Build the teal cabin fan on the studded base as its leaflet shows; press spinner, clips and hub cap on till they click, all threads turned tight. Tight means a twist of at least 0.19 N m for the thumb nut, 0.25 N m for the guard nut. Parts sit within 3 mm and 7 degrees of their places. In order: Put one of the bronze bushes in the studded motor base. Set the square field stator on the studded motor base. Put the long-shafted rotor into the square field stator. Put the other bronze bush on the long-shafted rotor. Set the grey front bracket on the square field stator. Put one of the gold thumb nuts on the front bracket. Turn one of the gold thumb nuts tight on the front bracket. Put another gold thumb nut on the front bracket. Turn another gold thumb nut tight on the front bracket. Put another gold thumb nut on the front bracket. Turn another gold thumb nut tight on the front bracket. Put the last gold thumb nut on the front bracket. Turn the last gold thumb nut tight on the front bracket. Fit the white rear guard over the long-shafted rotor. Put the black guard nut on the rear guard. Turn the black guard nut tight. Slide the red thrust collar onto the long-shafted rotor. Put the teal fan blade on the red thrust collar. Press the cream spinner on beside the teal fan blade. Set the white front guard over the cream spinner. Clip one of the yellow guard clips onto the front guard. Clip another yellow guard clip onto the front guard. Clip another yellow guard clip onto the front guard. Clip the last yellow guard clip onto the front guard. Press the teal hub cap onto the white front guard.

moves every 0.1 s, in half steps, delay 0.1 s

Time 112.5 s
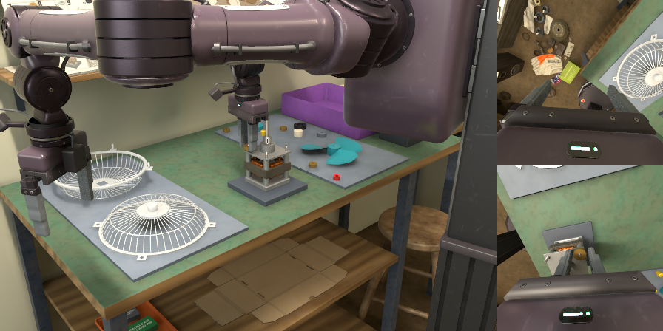C524 R497619545500600500444500583027e554507571 L424601429500600500528500596110e475521377

hold
hold
R502498501500524500500
R502498501500568500500
R502498501500598500500
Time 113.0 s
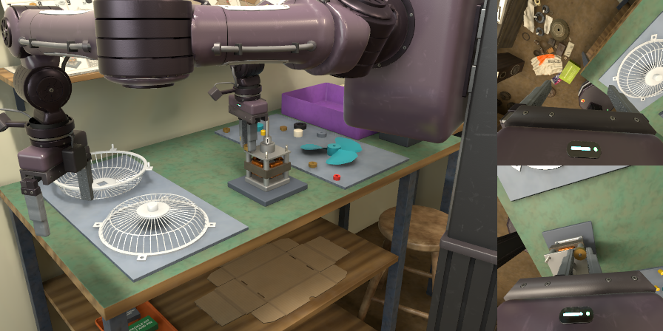C524 R497619545500600500450501587023e554508572 L424601429500600500528500596110e475521377

R502498501500606500500
R502498501500606500500
R502498501500606500500
R502498501500606500500
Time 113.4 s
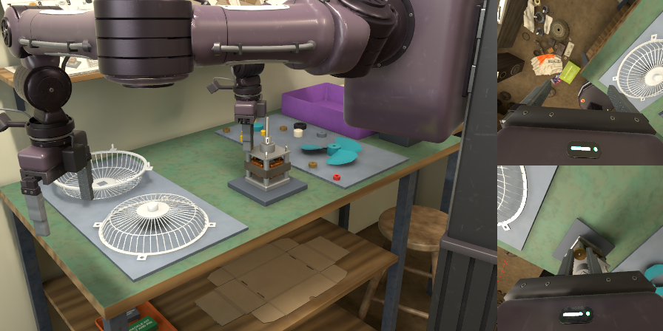C524 R497619545500600500526500597023e556515575 L424601429500600500528500596110e475521377

R502498501500606500500e501522504
R502498501500606500500
R502498501500606500500
R502498501500606500500e498512499
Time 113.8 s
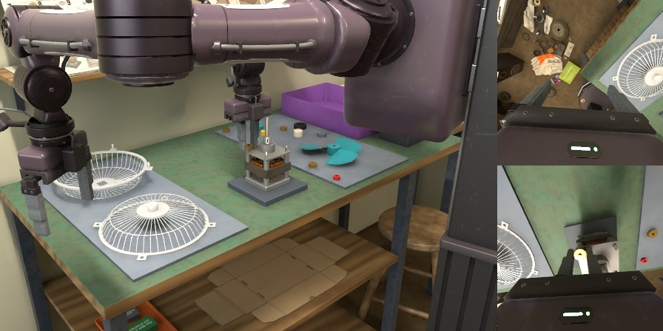C524 R497619545500600500589500547023e558520577 L424601429500600500528500596110e475520377

R502498501500606500500e495502496
R502498501500606500500e495506496
R500498500500606500500e495496496
R500498500500608500500e495498496
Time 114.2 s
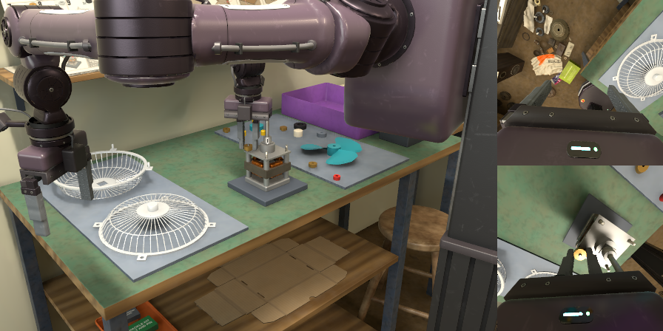C524 R498619545500600500594500467023e559522578 L424601429500600500528500596110e475520377

R500498500500608500500e495496496
R500498500500582500500
R500498500500538500500
hold
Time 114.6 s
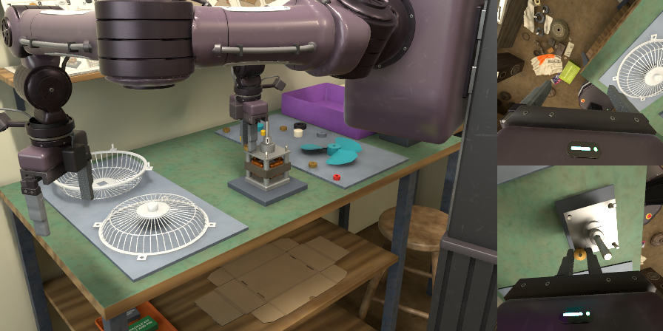C524 R498619545500600501547500412023e558522577 L424601429500600500528500596110e475521377

hold
R500498500499530502500
R500498500499554502500e498502499
R500498500500538500500
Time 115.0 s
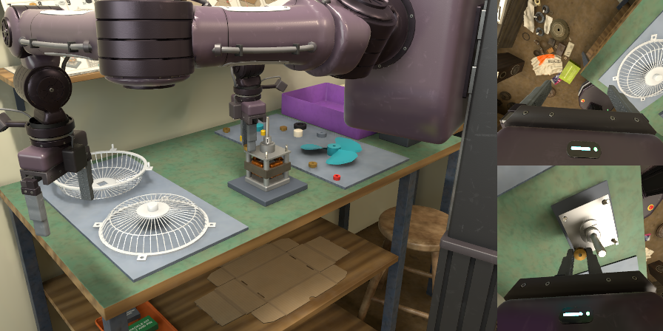C524 R498619545500600500536500407024e558523577 L424601429500600500528500596110e475521377

R502498501500514500500
R504498501
hold
R504498501500500500510
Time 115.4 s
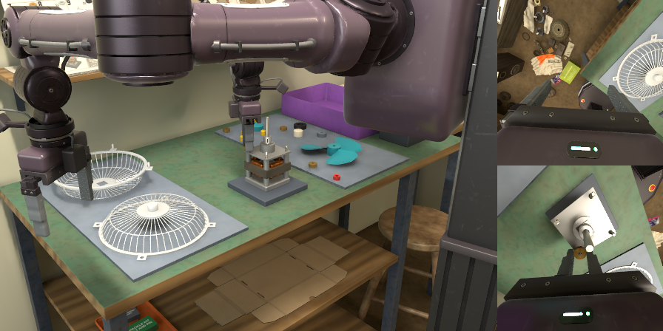C524 R497619545500600500519500402024e558523577 L424601429500600500528500596110e475520377

R504498501500500500507
hold
hold
hold
hold
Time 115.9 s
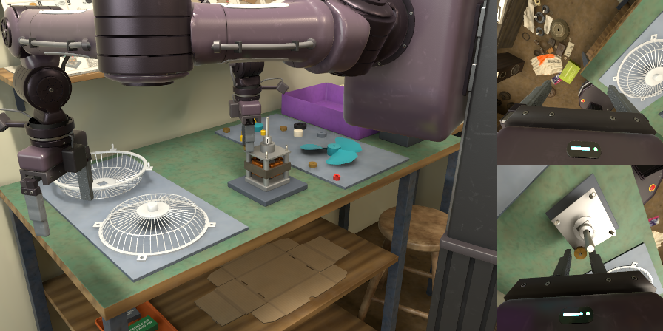C524 R497619545500600500519500402033e558522577 L424601429500600500528500596110e475520377

hold
R502488499
R504474501500498500508e501478498
R504452509500490500500e504448495
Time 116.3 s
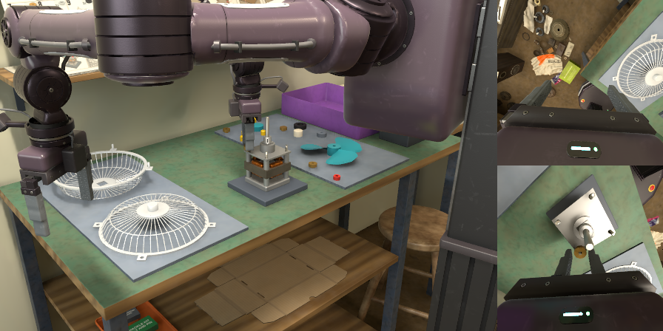C524 R497617545500600500519500402031e558522577 L424601429500600500528500596110e475520377

R504432522500480500500e513440498
R511424541500472500500e529448506
R521430558500468500500e540444507
R539446568500466500500e553448511
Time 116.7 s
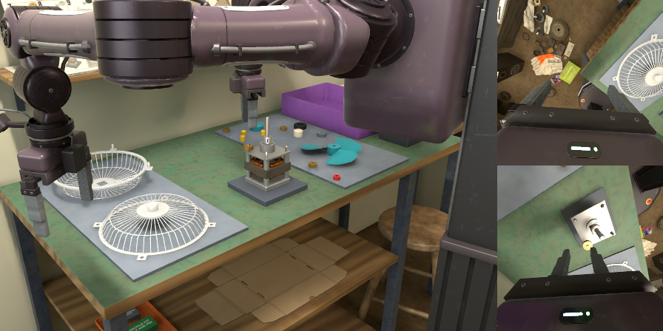C524 R499602551500600501536500407039e563510578 L424601429500600500528500596110e475521377

R559466569500466500500e565468519
R575492564500466500500e574490526
R582512553500466500500
R586530542500466500500
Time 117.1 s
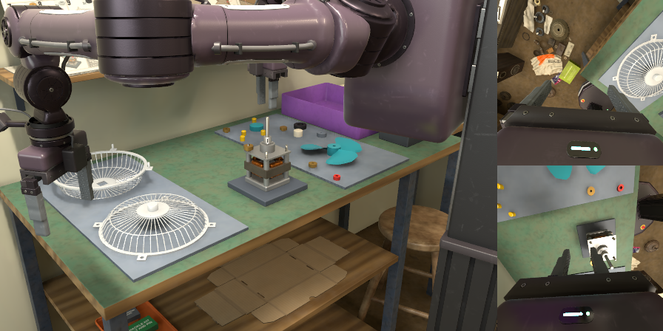C524 R512597566500600500559500419039e578503582 L424601429500600500528500596110e475520377

R584542533500466500500
R581556524500466500500
R575566516501466498500
R566574509500466500500e544556513
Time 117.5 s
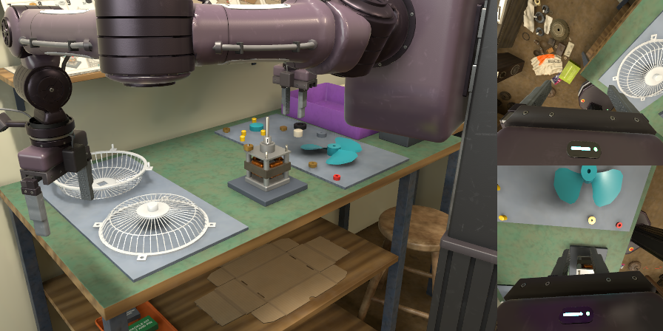C524 R530608572500600500578500438039e595508587 L424601429500600500528500596110e475520377

R557578504500466500500e542570512
R546578501502470501500e525564507
R530570498502474501500e515556504
R518552497500480500500e499534502
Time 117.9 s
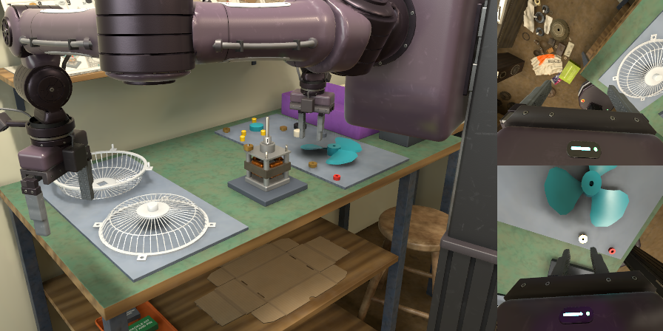C524 R541625573500600500591500459039e604521589 L424601429500600500528500596110e475520377

R509532498500488500500
R502512501
R502504499
hold
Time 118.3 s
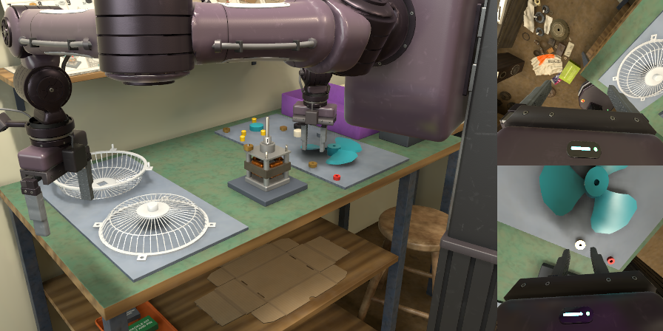C524 R542632573500600500594500466039e605526590 L424601429500600500528500596110e475520377

hold
hold
hold
R500498500
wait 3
R502512499
R502528499
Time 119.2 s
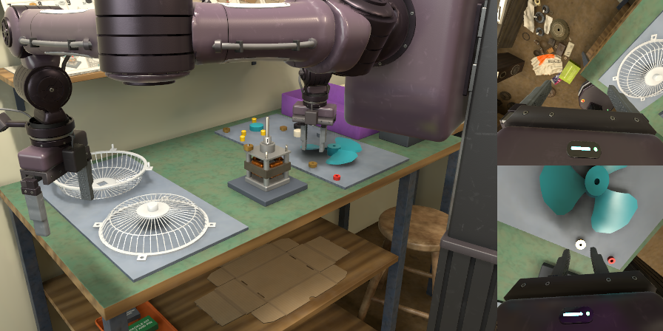C524 R542632573500600500594500466039e604526590 L424601429500600500528500596110e475520377

R502542499
R502546499
R504540499e492528500
R502526501
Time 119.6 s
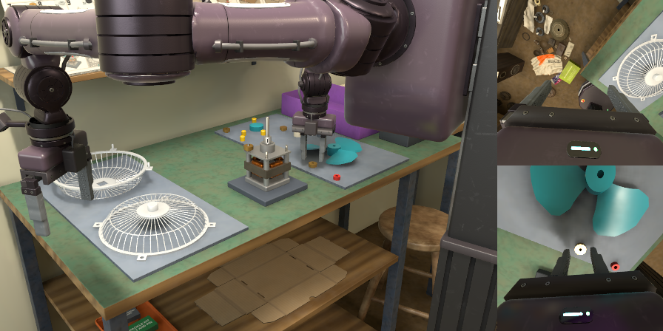C524 R542640573500600500594500466039e601529590 L424601429500600500528500596110e475520377

R502512501
R502502499
hold
R502500501499500502461
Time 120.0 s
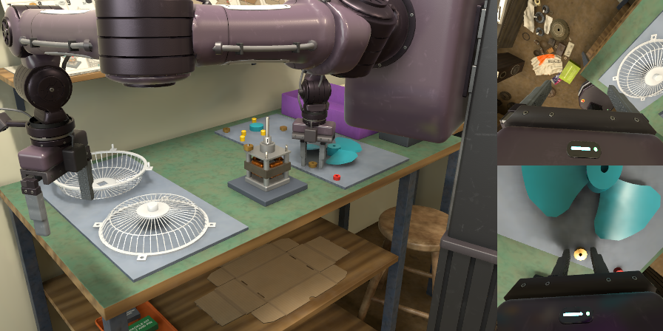C524 R542644573500600500594500466039e601532590 L424601429500600500528500596110e475521377

hold
hold
R502498499
hold
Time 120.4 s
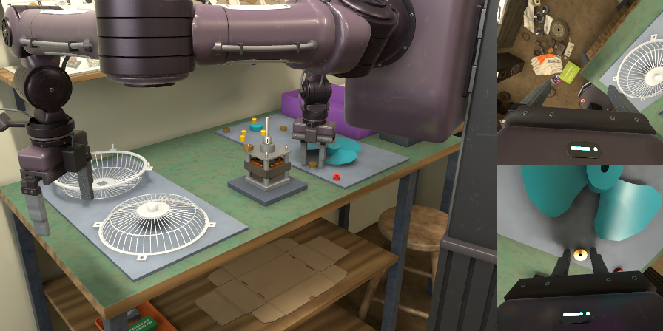C524 R542644573500600500594500466030e602532590 L424601429500600500528500596110e475521377

hold
hold
hold
R502486501
R502472501500494500500
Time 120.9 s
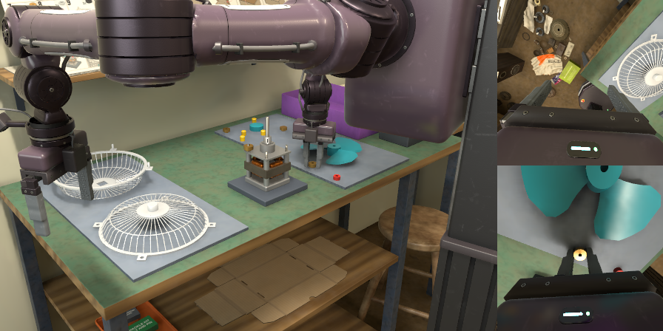C524 R542644573500600500594500466024e602532590 L424601429500600500528500596110e475521377

R501452498500472500500
R501432498500448500500
R501422498500432500500
R501420496501426498500
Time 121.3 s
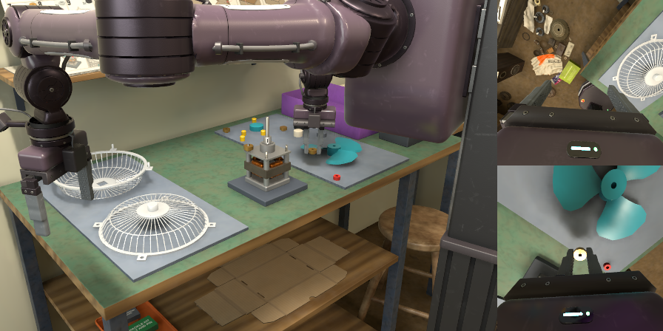C524 R542632573499600500600501494024e605528590 L424601429500600500528500596110e475521377

R499420496500424500500
R497420495500422500500e503466497
R496420493500422500500e501464496
R493422490500422500500e495466496
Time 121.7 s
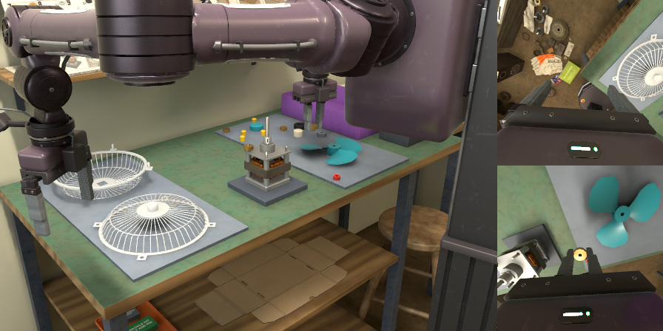C524 R541614571499600500586500551024e609521589 L424601429500600500528500596110e475520377

R492422485500422500500e490454493
R489422482500422500500e484442491
R485426479500424500500e478446489
R479428473500424500500e471438485
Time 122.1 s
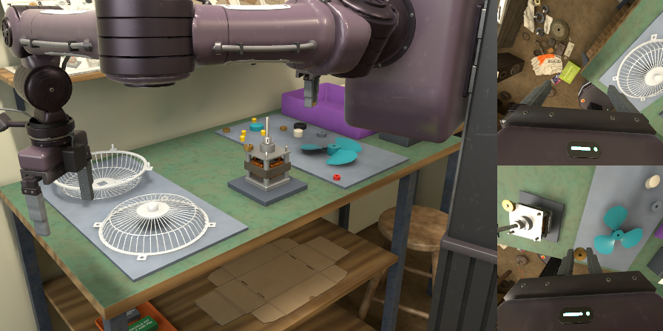C524 R538596568500600500541500591024e608511587 L424601429500600500528500596110e475521377

R475436466500422500500e464438481
R469442458500422500500e457436477
R462450451498422499500e450438473
R457462448500422500500e443448473
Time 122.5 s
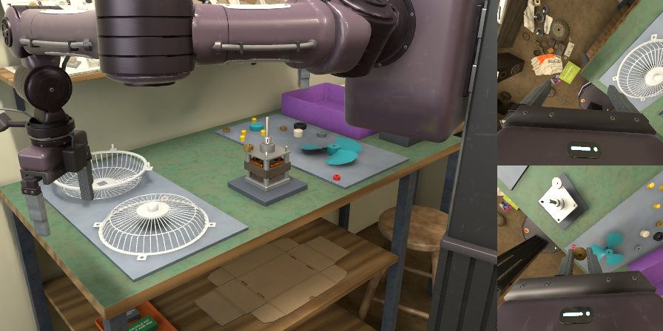C524 R532582560500600500482500598024e602497583 L424601429500600500528500596110e475520377

R454480443500424500500e434464475
R452494442498424501500e430474475
R454512443498422501500e428486477
R457528446499422502500e425502480
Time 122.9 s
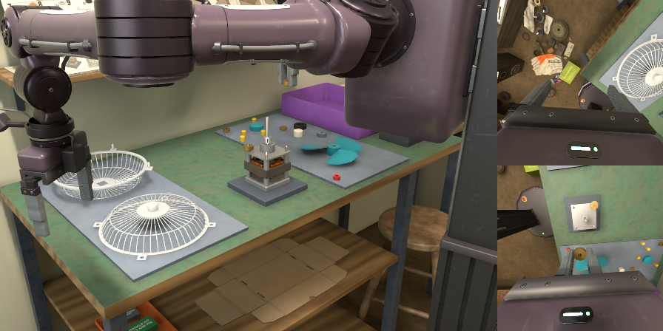C524 R520579547501600500429500571024e588488577 L424601429500600500528500596110e475521377

R462544451499424502500
R468554459499424502500
R476564468499422502500
R484570477499424502500
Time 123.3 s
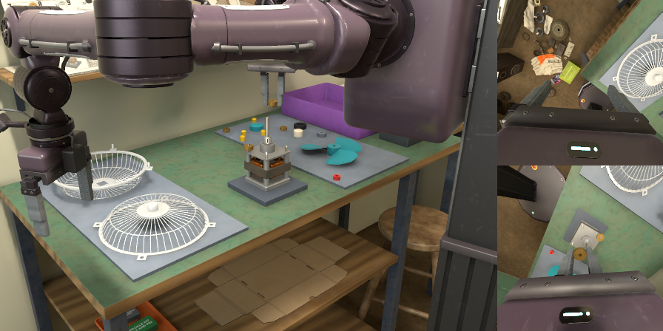C524 R512590537501600500402501518024e572489573 L424601429500600500528500596110e475521377

R492572485499428502500
R498566493499434502500
R501548498500452500500
R502530499500470500500
